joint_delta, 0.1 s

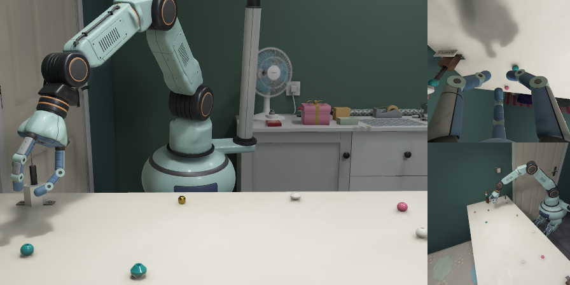R joints 38 29 83 9 30 -83, 522 -418 108, 37 -32 -87, 75 66 8, 33, tips 0 -25 146, 21 12 147, -21 12 146. Torso joints 160. Base. Camera 1399 -231 349, -96 20 -19, 21 98 -1

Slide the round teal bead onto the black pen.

R474572409507524606501t500500500i500500500m500500500 B500500500
